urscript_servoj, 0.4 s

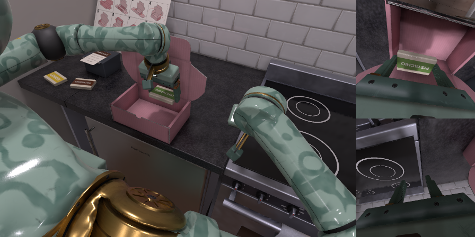R joints 48 73 -29 135 88 -100 83, 475 -327 133, 64 0 -77, -1 100 0, 50. L joints 99 6 -83 84 113 -115 113, 524 -33 112, 25 -1 -97, 4 100 0, 90. Torso joints 305. Base. Camera 14 -317 548, 67 30 -68, 43 -90 3
servoj([0.8424, 1.2687, -0.5105, 2.3636, 1.5344, -1.7489, 1.4405]) # right
rq_move(139) # right
servoj([1.7227, 0.0976, -1.4446, 1.4711, 1.9756, -2.0070, 1.9783]) # left
rq_move(47) # left
set_torso([0.305])
set_base([0.000, 0.000, 0.0000])

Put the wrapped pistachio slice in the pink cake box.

servoj([0.8432, 1.2684, -0.5108, 2.3642, 1.5349, -1.7503, 1.4416]) # right
servoj([1.6223, 0.1035, -1.4659, 1.4507, 1.8408, -1.9322, 1.9161]) # left
rq_move(50) # left
set_base([0.000, 0.000, 0.0006])
